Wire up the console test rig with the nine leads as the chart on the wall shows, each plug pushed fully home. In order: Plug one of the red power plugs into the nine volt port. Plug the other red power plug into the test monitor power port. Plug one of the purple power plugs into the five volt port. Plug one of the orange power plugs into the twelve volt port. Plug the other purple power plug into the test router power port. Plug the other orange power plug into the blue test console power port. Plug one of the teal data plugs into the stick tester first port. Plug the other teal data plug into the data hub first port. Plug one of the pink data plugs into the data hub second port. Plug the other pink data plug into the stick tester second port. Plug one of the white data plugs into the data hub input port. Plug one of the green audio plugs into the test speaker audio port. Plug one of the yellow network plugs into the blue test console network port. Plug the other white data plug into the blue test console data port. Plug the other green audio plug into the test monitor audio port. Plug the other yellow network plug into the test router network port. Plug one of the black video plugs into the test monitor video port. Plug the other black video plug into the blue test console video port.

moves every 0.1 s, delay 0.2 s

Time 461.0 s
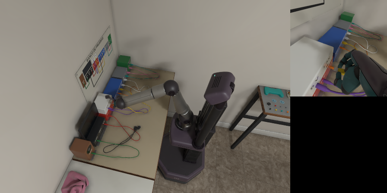C551 R445781461456590506519502598003t516534606i518559609m507545563r490544555l478542551e546698431

R539538533501500498500
R537538531501500498500
R534536528
R525531521501500499500
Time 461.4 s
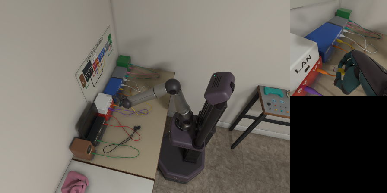C551 R455791470457590507519501598003t516534606i518559609m507545563r490544555l478542551e548697433

R517525514t501506497i502493496e492504498
R509516507t500502499i500497499
Rt500499500i500501500
Rt500496500i499503500
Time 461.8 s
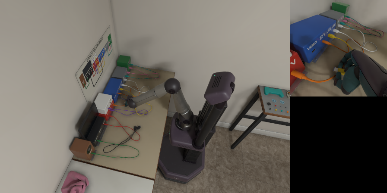C551 R464802477459591508519500598003t516534606i518559609m507545563r490544555l478542551e547697434

Rt499494502i499505500
Rt500493501i499507499m500499505r500498504l500499504
Rt501496500i499506498m500499506r500496505l500499503
Ri500504498m500500506r500499505l501498505
